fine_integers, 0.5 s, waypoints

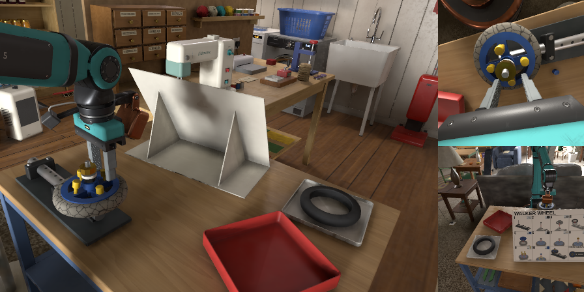R 414 260 122, 0 0 -100, -38 93 0, 44. Camera 337 -352 488, 45 77 -45, 88 -47 7
41363,26022,12212,6035,-30824,47,4412

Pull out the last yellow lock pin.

41435,25658,13599,4000,-31116,61,4412
